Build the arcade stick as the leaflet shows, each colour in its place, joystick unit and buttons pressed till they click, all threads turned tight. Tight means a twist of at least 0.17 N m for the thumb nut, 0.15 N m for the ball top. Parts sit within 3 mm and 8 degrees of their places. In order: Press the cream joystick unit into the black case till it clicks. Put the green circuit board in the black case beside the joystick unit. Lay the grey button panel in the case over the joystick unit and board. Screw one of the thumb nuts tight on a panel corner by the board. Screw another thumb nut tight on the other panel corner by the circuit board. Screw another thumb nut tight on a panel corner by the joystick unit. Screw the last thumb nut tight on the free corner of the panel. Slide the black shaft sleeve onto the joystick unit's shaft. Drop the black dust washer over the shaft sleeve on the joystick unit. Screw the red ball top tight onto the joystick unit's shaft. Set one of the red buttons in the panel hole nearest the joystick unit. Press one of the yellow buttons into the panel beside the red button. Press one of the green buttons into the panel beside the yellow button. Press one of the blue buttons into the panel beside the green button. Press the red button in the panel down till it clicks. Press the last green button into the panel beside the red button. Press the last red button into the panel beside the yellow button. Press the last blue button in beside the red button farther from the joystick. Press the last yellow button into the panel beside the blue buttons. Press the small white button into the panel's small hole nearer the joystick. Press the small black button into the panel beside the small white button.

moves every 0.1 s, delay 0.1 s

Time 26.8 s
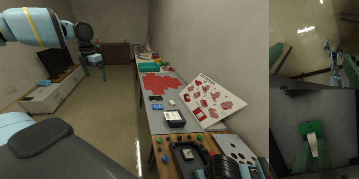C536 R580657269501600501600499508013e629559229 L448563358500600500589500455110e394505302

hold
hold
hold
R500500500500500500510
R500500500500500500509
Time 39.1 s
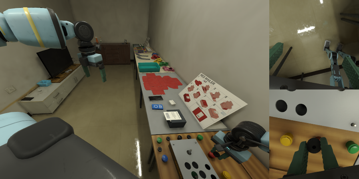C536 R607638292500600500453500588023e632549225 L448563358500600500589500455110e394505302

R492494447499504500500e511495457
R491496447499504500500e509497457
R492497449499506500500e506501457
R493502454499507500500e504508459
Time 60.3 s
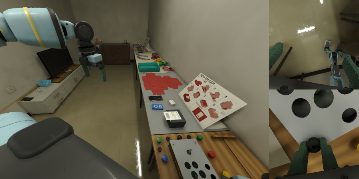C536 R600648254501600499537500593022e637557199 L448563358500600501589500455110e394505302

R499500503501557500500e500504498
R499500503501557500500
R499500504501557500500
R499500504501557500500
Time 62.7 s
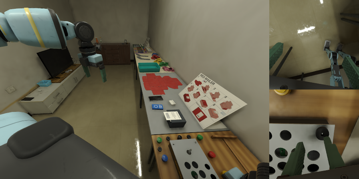C536 R595642260498600497534498406036e637562199 L448563358500600500589501455110e394505303

R455498543497489504503e484507564
R453498544498490503500e478508563
R453499544498491503500e473509559
R453500545499492503500e468508555
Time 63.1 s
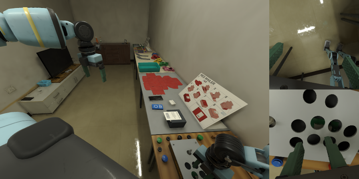C536 R577641275494599492548495413039e630565225 L448563358500600500589501455110e394505302

R454503544499491503503e463509551
R454504544499490504500e459509547
R456508541498488505500
R460513537498486506500
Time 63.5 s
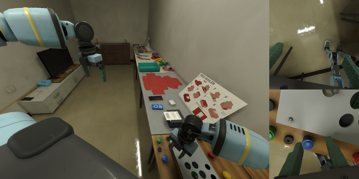C536 R557642296491599488560496420042e614569249 L448563358500600500589501455110e394505302

R470517528499486506504
R483518516499488505500
R493514506499492504500
R499507502
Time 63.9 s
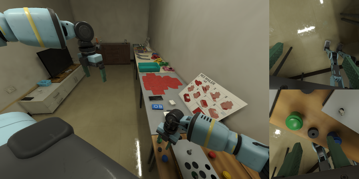C536 R543649308485597481576499435046e598575260 L448563358500600500589501455110e394505302

R501502500501499500500
hold
R500500500
R500503499500500500496
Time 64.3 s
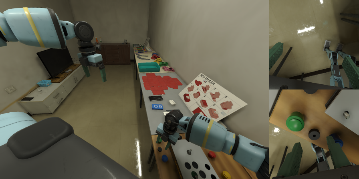C536 R543650308485597481578500437046e597576260 L448563358500600500589500455110e394505302

R498510497
R497517495500501500491
R497521495
R498520497
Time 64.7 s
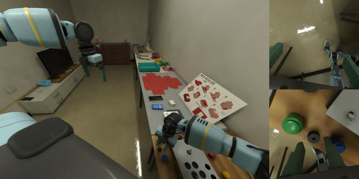C536 R542655307485597481577500437036e596578260 L448563358500600500589500455110e394505302

R500517499
R500510500
hold
R500501500
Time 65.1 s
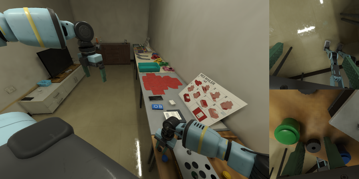C536 R542662306485597481577500437036e594582259 L448563358500600500589500455110e394505302

R500500500500500500484
hold
hold
hold
hold
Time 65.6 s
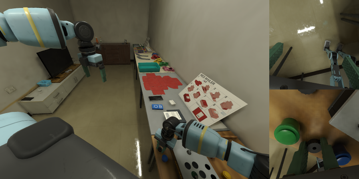C536 R542662306485597481577500437023e594582259 L448563358500600500589500455110e394505302

R500500500500500500494
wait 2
R500489500500498500500
R501477499501496500500
R502464497501491500500
R504458492500485499500
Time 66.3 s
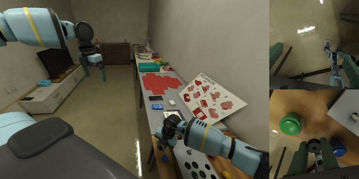C536 R542657306485597482579500439023e596580259 L448563358500600500589500455110e394505302

R510461478500481499500
R516471462500481499500
R521480453500484500500
R522486449499486500500
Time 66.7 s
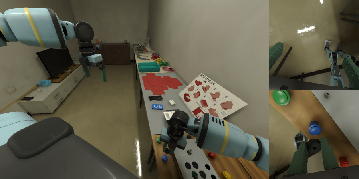C536 R547640294492598480593500464023e605570257 L448563358500600500589500455110e394505302

R521491448499488500500e531489472
R521493448499490500500
R521494449499491500500
R521495449499489500500
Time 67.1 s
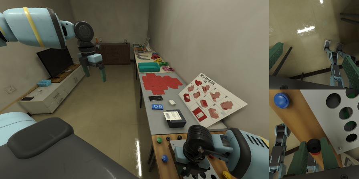C536 R555635274495598479598500479023e619565244 L448563358500600500589500455110e394505302

R521498451498485500500
R519501456498482499500
R511510474499487499500
R503517492499494500500
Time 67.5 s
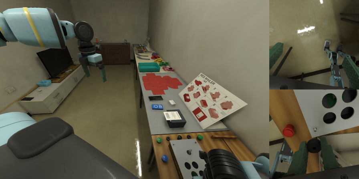C536 R564635251501597477600499503023e628564229 L448563358500600500589500455110e394505302

R500513500
hold
hold
hold
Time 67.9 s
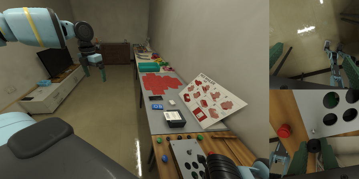C536 R565639251502597476600500506023e629566228 L448563358500600500589500455110e394505302

R500506502
R501512504
R501513504499500500500e497503504
R500511502
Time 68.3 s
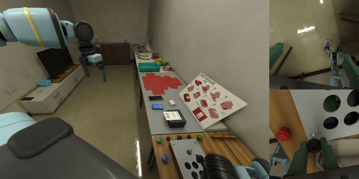C536 R565642252502597475600500506023e628567229 L448563358500600500589500455110e394505302

R500507500
R500504498
R500503498
R500503498
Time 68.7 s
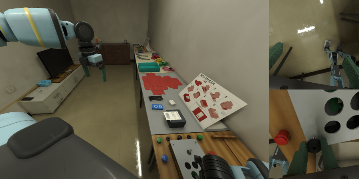C536 R565645252502597475600500506023e627568230 L448563358500600500589500455110e394505302

R500503499
R500502501
R500502501
hold
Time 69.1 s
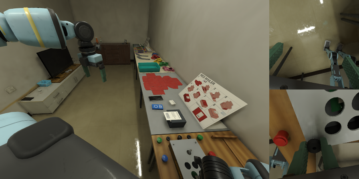C536 R565646251502597475600500506023e627569229 L448563358500600500589500455110e394505302

hold
hold
R500501500
R500503500500500500510
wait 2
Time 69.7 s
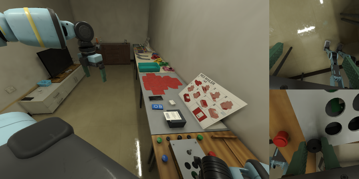C536 R565647252502597475600500506026e627570229 L448563358500600500589500455110e394505302

hold
R500500500500496501500
R500500500501479505500
R500500500503460509500
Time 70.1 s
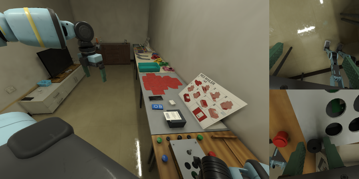C536 R565647252502597475600500507033e627570229 L448563358500600500589500455110e394505302

R501500500503452511500e502491501
R500500500503450511500
R500500500503450511500
R500500500502450510500e502491501
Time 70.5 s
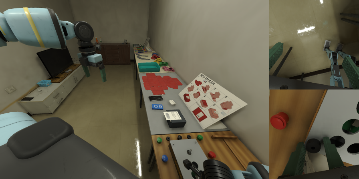C536 R565647251502598479578511562033e628567230 L448563358500600500589500455110e394505302

R500500500503449509500
R500501500503449508500
R501500500503450507500e500489503
R500500500503450507500
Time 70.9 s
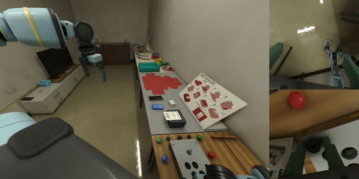C536 R565647251502599485511515598033e628563230 L448563358500600500589500455110e394505302

R500500500503449506500
R500500500503449505500e499488505
R500500499503449505500
R500500500503449504500e502498498
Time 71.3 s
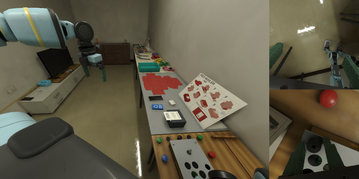C536 R565647251501600491430507571033e628558232 L448563358500600500589500455110e394505302

R500500500503449503500e502502496
R500500500503449503500e502502495
R500499500503449502500e503503493
R500501499503453501500e502503495
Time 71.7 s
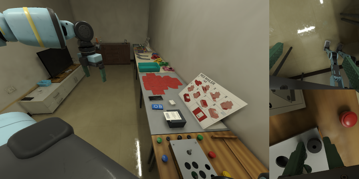C536 R565647251501600497400501501033e629557230 L448562358500600501589500455110e394505302

R501500500502471500500
R500500500501494500486
R499500500500522500500
R500500500500546500500
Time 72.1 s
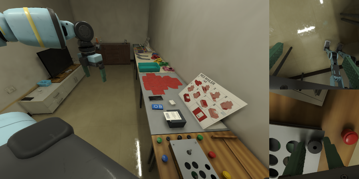C536 R565647251501600500409500459026e630558229 L448563358500600500589500455110e394505302

R501500501500556500500
R501500501500557500500
R501500501500557500495e502514489
R501500501500557500500
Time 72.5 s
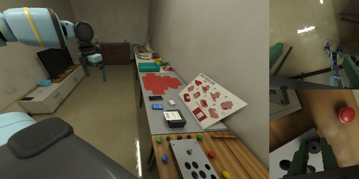C536 R565647251500600499406501534023e631565224 L448563358500600500589500455110e394505302

R501500501500557500500
R501500500500558499500
R501500500500558499500e499512491
R501500500500557500500
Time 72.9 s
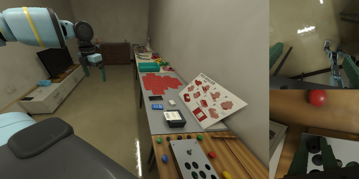C536 R565647251500600499466501594022e631572219 L448562358500600500589500455110e394505302

R501500500500557500500
R501500500499557499500
R501500500499557499500e498511494
R501500500500557500500
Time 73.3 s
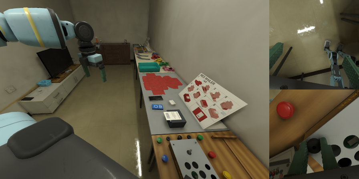C536 R565648251500600500550500587022e630578214 L448563358500600500589500455110e394505302

R501500500500557500500
R500500500499557500500e497512493
R500500500499558500500
R500500500499558500500
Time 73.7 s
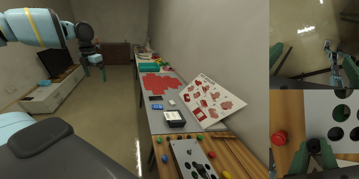C536 R565648252500600500598500518022e629583211 L448563358500600500589500455110e394505302

R500500500500557500500e496512493
R500500500500484500500
hold
hold
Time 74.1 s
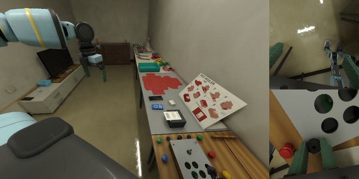C536 R566648252501600499599499487022e629585210 L448563358500600500589500455110e395505303

hold
hold
R501500501e501496503
Re503491506
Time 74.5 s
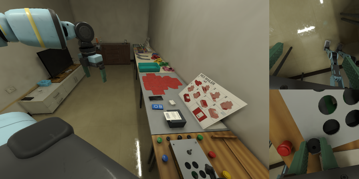C536 R566648252501600499600499491022e629585210 L448563358500600500589500455110e395505303

Re503489508
hold
hold
hold
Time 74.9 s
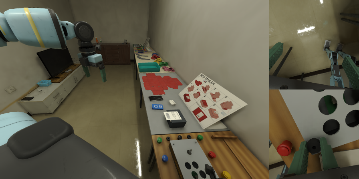C536 R566648252501600499600499491022e630582212 L448563358500600500589500455110e395505302

hold
hold
hold
hold
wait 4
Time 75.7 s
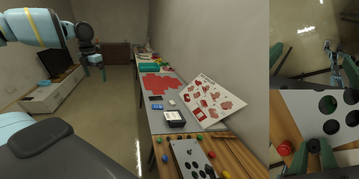C536 R566648252501600499600499491022e630582212 L448563358500600500589500455110e395505302

hold
hold
hold
hold
hold
